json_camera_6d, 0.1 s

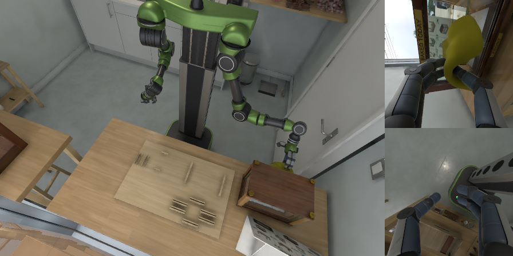R -330 -203 1551, -6 22 97, 97 -21 11, 31, tips 0 -25 145, 12 24 146, -12 24 147. L 538 224 1146, -35 89 -30, 3 33 94, 6, tips 0 11 144, 12 -12 146, -12 -10 145. Base. Camera 2038, 6 -55 -83
{"right": {"position": [-0.330, -0.203, 1.551], "rotation": [-0.226, -0.954, 0.197, 0.972, -0.208, 0.107], "gripper": 0.031, "thumb": [0.000, -0.025, 0.145], "index": [0.012, 0.024, 0.146], "middle": [-0.012, 0.024, 0.147]}, "left": {"position": [0.538, 0.224, 1.146], "rotation": [-0.938, -0.317, 0.143, 0.031, 0.334, 0.942], "gripper": 0.006, "thumb": [0.000, 0.011, 0.144], "index": [0.012, -0.012, 0.146], "middle": [-0.012, -0.010, 0.145]}, "base": [0.000, 0.000, 0.000]}

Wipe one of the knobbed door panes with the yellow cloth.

{"right": {"position": [-0.330, -0.203, 1.551], "rotation": [-0.226, -0.954, 0.196, 0.972, -0.208, 0.106], "gripper": 0.031, "thumb": [0.000, -0.025, 0.145], "index": [0.012, 0.023, 0.146], "middle": [-0.012, 0.023, 0.146]}, "left": {"position": [0.533, 0.231, 1.142], "rotation": [-0.940, -0.312, 0.135, 0.028, 0.325, 0.945], "gripper": 0.000, "thumb": [0.000, -0.015, 0.129], "index": [0.012, 0.008, 0.136], "middle": [-0.012, 0.010, 0.136]}, "base": [0.000, 0.000, 0.000]}
